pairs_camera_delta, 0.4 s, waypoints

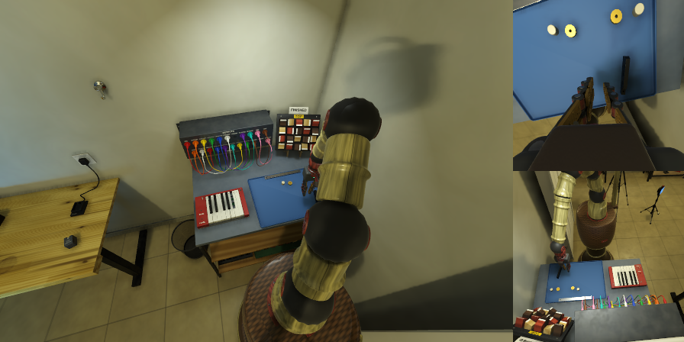R 274 108 1035, -1 65 76, 100 -3 3, 21. Base. Camera 964, 0 -64 -76

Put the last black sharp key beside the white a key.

position x=+74 y=+10 z=+28 rotation rx=+0.1 ry=+1.5 rz=+1.3 | base forward=+0 left=+0 turn_left=+0.0
